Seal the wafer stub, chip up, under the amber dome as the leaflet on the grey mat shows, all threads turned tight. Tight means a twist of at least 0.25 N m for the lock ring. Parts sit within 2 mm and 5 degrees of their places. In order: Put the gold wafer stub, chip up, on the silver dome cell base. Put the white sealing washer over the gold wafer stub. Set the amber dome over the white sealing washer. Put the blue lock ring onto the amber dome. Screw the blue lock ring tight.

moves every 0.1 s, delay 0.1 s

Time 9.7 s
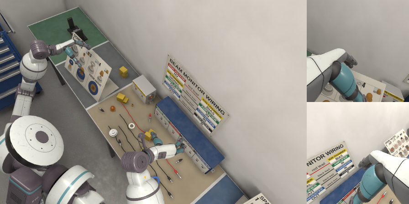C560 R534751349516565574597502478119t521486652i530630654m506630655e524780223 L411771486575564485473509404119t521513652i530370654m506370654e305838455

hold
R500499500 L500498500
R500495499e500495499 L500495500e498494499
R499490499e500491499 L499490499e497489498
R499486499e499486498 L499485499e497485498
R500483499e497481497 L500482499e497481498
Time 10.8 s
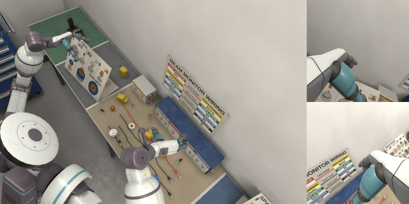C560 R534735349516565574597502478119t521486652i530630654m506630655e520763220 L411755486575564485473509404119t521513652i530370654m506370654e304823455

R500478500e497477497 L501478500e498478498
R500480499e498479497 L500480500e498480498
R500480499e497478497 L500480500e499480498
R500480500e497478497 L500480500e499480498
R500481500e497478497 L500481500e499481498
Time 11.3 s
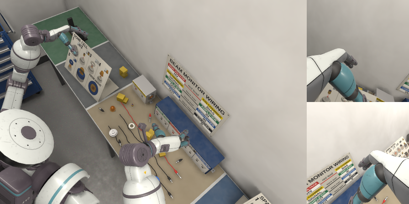C560 R534723348516565575597502478119t521486652i530630654m506630655e518749218 L411743486576564486473510404119t521513652i530370654m506370654e304811454

R500480500e497479497 L500481500e499481497
R500478499501500499500e497476496 L500477499e499478498
R500477499e496474496 L499476499e498476497
R499476499e496473496 L499476499e498477497
R499478499e497475497 L499478500500500499500e498478496
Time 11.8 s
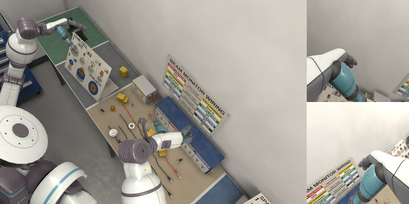C560 R534711348516564575597501478119t521486652i530630654m506630655e516736216 L411731486575564486473510404119t521513652i530370654m506370654e303799453

R499479500e497475496 L500478500e498478496
R500478500e496473495 L500477500e498476496
R500478499e495472495 L500478499e498476495
R499478499e495473495 L499478499501500500500e497477494
R499479499e495473494 L499479499e497478494
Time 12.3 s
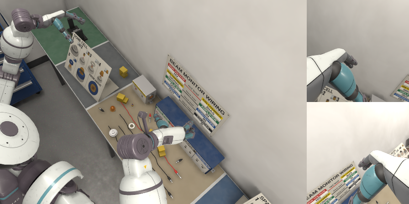C560 R533699348516564575597501478119t521486652i530630654m506630655e514721213 L410718485576563485473510404119t521513652i530370654m506370654e302786450

R500480499e495473494 L499480500e498478493
R500479499e494470493 L500479500e498476492
R500479500e492467492 L500479500e497475491
R500479499e491466492 L500480500e496476491
R500482500e491467492 L500483501e497478490
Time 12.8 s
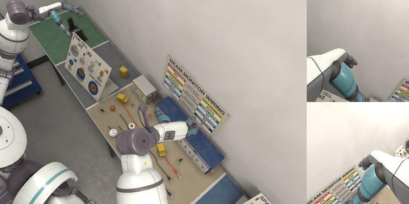C560 R533687348516564575598501478119t521486652i530630654m506630655e510704210 L410706485576563486473511404119t521514652i530370654m506370654e301773447

R501485501e491467492 L500486501e497480488
R502489502e491467492 L501491502499499500500e496482486
R502495503e494476496 L502498503499499501500e498489490
R502501503499500501500e498489500 L502503503499500501500
R502505503e501498503 L502507503
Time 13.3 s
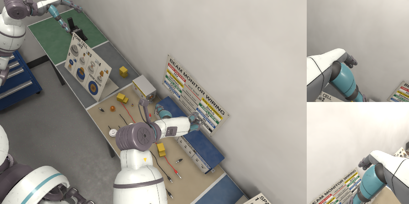C560 R533682348516564575598501478119t521486652i530630654m506630655e505686206 L411702486576564485473510404119t521514652i530370654m506370654e299763440

Re500501501 L501499501
hold
hold
hold
Ri499500500m500498500
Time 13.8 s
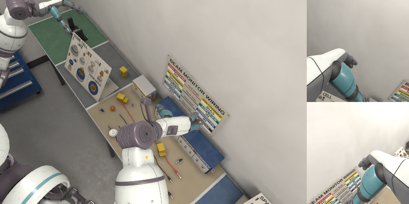C560 R534683349515565574598502478119t521486652i530630654m506630655e505686207 L411703487576564485473509404119t521514652i530370654m506370654e299764440

Ri497500500m500476498
Ri494500500m500446482
Ri493500499m502433454
Rm503451448
Rm502478463
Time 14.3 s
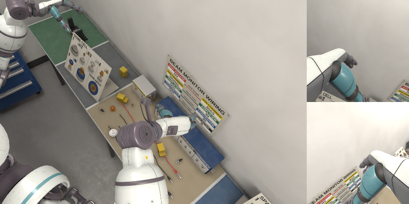C560 R534683349515565574598502478090t521486652i523627654m507565623e505686207 L411703487575564485473509404119t521514652i530370654m506370654e299764440

Rm501495485
R500499500m500498492 L500499500
Ri499499500m500500494
R500509503500498500500t500503501i499496500
R498523508500494499500t500507501i500493500
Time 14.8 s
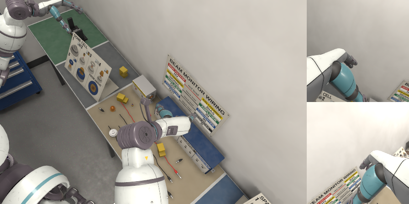C560 R534683349515565575598502478082t521486652i522623655m508554594e505686206 L411703487576564485473509404119t521514652i530370654m506370654e299763440

R498531510500491499500t500510501i500493499
R499530509500491500500t500511501i500493499
R499527508500492500500t500510500i500493499
R497526509500493500500t500510500i500492500e512536506
R495530512499492500500t500511500i500490500e500512495
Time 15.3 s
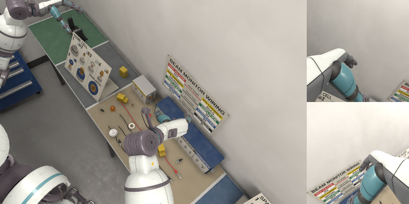C560 R533698354504565576600501493061t522501653i522610655m508554593e514706209 L411703486576564485473509404119t521514652i530370654m506370654e300763440

R495535513499490499500t500511500i500489500e489492485
R496543514500488499500t500511500i500489500e487490484
R496550516500486500500t500510500i500489500e490492487
R496556518500485500500t500510500i501489500
R495558521500486500500t499509500i500495500
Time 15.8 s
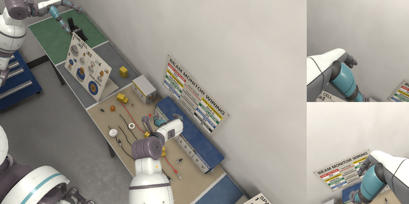C560 R529721362488566574599501516037t522517653i522594655m508554593e511708205 L411702486576564485473509404119t521514652i530370654m506370654e299763440

R493557524500487500500t500510500i501495500
R490555526500489500500t500502499i500495499m500500499
R488554527500491500500t500499500i500499500m501500500
R486554528500493500500t500501500i500499500
R486553529500494500500t500502500i500499500
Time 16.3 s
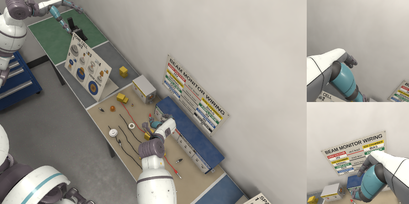C560 R523752376472566569593501537026t521524653i522588654m509554593e518718212 L411703487576564485473509404119t521514652i530370654m506370654e300763440

R485552530500494499500t501512498i501489498m500500497
R484551530500494499500t500502500i499500500m499500500
R484551531500495500500t500504500i500498500m499500500
R484550532500496500500t499497501i499506501m500500502
R483549533500496500500m500500501e502549533
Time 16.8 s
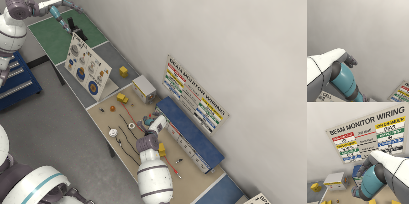C560 R514780393465567566588500547018t522531653i523584654m508554592e525745228 L411703486575564485473509404119t521514652i530370654m506370654e300763440

R484549534500495500500
R485548535501495499500t500499500i500501500
R485548536501495499500
R486546538500495500500
R487544540500495500500e492536539
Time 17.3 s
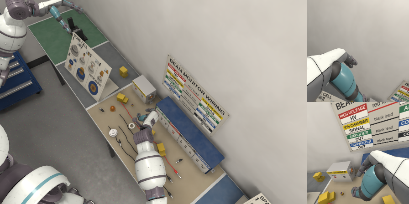C560 R505807412459567562583500556021t521529653i522587655m509554593e523772247 L411703486575564485473509404119t521514652i530370654m506370654e299763440

R488543541500496500500e491532540
R490538539500496499500
R492529532500497499500
R495520522500498500500
R499509510
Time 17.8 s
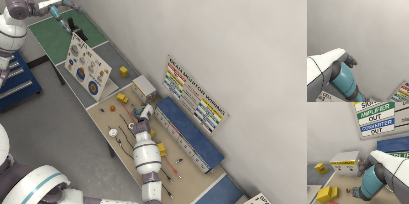C560 R499827432454567558578500563022t521529653i522587655m509554593e518788268 L411703487575564485473509404119t521514652i530370654m506370654e300763440

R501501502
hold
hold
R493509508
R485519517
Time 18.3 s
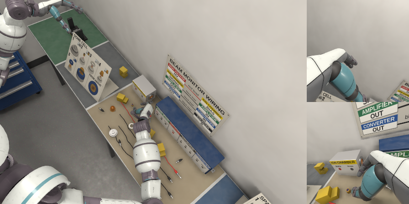C560 R499828433454567558578500563022t521529653i522587655m509554593e517790271 L411702486576564485473509404119t521514652i530370654m506370654e300763440

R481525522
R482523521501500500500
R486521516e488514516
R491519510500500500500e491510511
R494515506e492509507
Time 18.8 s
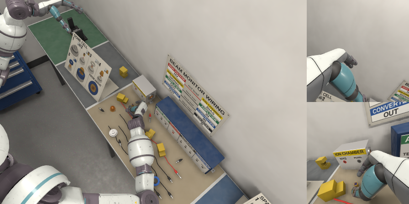C560 R490840443453567558577500563022t521529653i522587655m509554593e511799280 L411703487576564485473509404119t521514652i530370654m506370654e300763440

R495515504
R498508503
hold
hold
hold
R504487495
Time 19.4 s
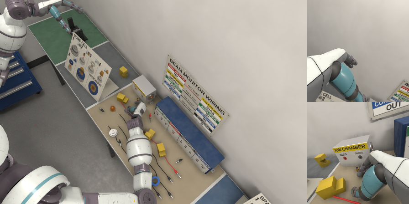C560 R489845445453567558577500563022t522529653i522587655m509554593e508802283 L411703486576564485473509404119t521514652i530370654m506370654e299763440

R507474491500502500500
R506468491500512500500
R501472492499522500500e481524498
R497477495500530499500e470535510
R496481499500534499500e461538524
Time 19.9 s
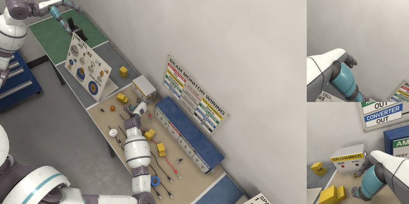C560 R491833441463567565587501549022t521529653i522587655m509554593e506805279 L411703486576564485473509404119t521514652i530370654m506370654e299763440

R493487502500535499500e455537536
R492488504500535499500e453532546
R489492505499535499500e451527554
R487495507499536499500e449520560
R482500509499536499500e446512564
